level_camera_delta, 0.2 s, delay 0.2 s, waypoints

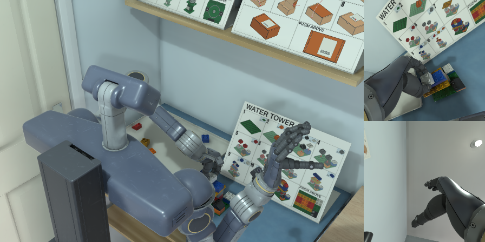R 317 699 882, 91 -42 -8, -40 -90 16, 96, tips 15 -12 123, 21 106 124, 4 106 125, -13 107 122, -28 104 102. L 109 1115 1238, 0 100 0, -62 0 -78, 25, tips 15 -27 124, 24 -67 125, 7 -67 125, -10 -42 56, -22 -42 51. Base. Camera 1229, 0 58 82, 100 -1 0

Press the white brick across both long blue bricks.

R500500500t500500500i500500500r500500500 L499504499500499500485t504465485i497520493m499518492r500500500l501501501 B500500500
